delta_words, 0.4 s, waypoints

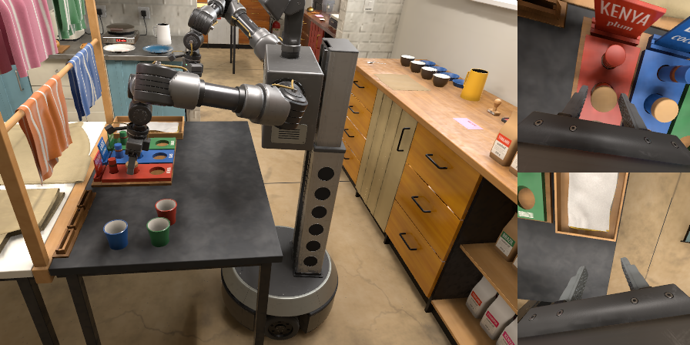R -265 554 1557, -10 99 -1, -49 -4 87, 61. L -399 675 1100, -24 97 -3, -12 0 99, 56. Base. Camera 722, 3 52 85, 100 -5 0

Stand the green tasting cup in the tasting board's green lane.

L right 3 up 46 near 7 ccw 1 B500500500
